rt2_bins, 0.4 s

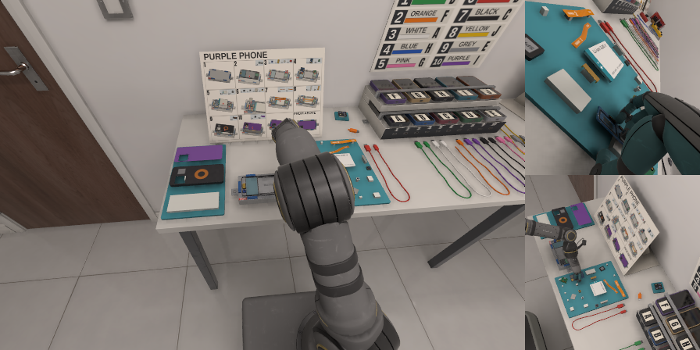R 474 -55 4, -6 1 -100, -4 -100 0, 24, tips 13 14 90, 13 67 91, 6 36 61. Base. Head -5 48. Camera 18 152 556, 67 -6 -74, -9 -100 0

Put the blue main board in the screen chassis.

0 127 130 133 127 129 128 183 128 128 128 128 128 128 128 129 126 128 128 128 128 128
